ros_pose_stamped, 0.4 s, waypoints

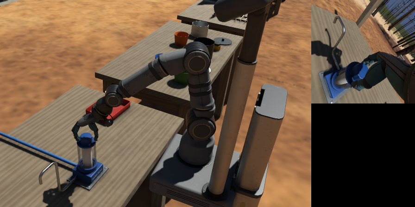R 447 167 192, -1 0 -100, 93 36 -1, 55, tips 13 5 104, 17 73 106, 4 73 105. Base. Camera -116 993 1003, 28 -79 -55, -92 -38 7
pose: {position: {x: 0.4465, y: 0.1675, z: 0.1925}, orientation: {x: -0.564, y: -0.826, z: 0.005, w: 0.003}}
gripper: {position: 0.0553}
thumb: {thumb_x: 0.0126, thumb_y: 0.0054, thumb_z: 0.1044}
index: {index_x: 0.0174, index_y: 0.0732, index_z: 0.1055}
middle: {middle_x: 0.0035, middle_y: 0.0733, middle_z: 0.1055}
base: {forward: 0.0000, left: 0.0000, turn_left: 0.000}

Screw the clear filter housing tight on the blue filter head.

pose: {position: {x: 0.4481, y: 0.1685, z: 0.1932}, orientation: {x: -0.310, y: -0.951, z: 0.002, w: 0.002}}
gripper: {position: 0.0551}
thumb: {thumb_x: 0.0125, thumb_y: 0.0053, thumb_z: 0.1044}
index: {index_x: 0.0174, index_y: 0.0733, index_z: 0.1055}
middle: {middle_x: 0.0035, middle_y: 0.0732, middle_z: 0.1055}
base: {forward: -0.0002, left: 0.0000, turn_left: 0.000}
